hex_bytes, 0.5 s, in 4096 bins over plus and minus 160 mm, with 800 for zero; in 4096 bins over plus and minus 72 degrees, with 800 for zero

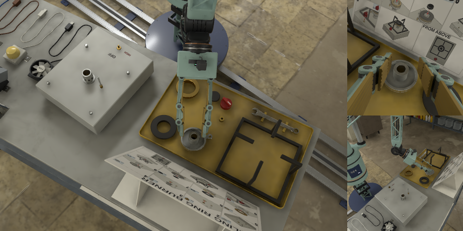R 81 969 415, -3 58 -82, -100 0 4, 56. Camera 1833, 2 90 43, 100 -2 0

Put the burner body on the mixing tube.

7C07CC8658107E17FDAE4
